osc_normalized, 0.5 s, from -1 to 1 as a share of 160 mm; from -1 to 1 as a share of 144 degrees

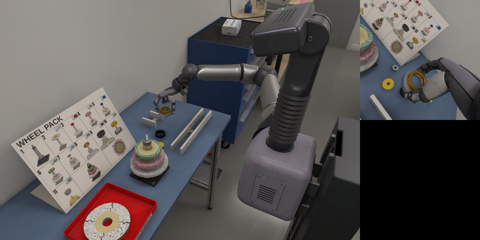R 535 -233 180, -3 16 -99, 97 23 0, 52, tips 13 8 105, 20 72 105, 6 72 105, -9 36 47. Base. Camera 38 558 806, 38 -71 -59, -88 -47 0

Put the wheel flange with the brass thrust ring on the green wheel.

[-0.138, 0.755, 0.266, 0.000, 0.003, 0.003, 0.08, 0.000, 0.000, 0.000, 0.000, 0.000, 0.000, 0.000, 0.000, 0.000, 0.000, 0.000, 0.000, 0.000, 0.000, 0.000]
